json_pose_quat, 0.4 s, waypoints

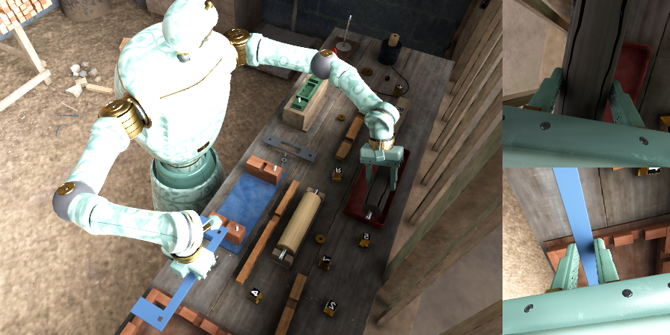R 574 -386 977, 0 -1 -100, 97 23 0, 21. L 767 187 926, 42 -25 -87, -90 -23 -37, 57. Base. Camera 899 -533 1833, -41 44 -80, 74 68 0
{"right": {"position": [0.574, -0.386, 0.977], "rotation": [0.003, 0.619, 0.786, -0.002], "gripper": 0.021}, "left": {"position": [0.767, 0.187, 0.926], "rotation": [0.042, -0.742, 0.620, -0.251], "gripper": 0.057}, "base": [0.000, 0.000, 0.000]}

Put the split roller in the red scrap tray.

{"right": {"position": [0.573, -0.386, 0.978], "gripper": 0.000}, "left": {"position": [0.745, 0.282, 0.889], "rotation": [0.041, -0.737, 0.626, -0.251], "gripper": 0.047}}
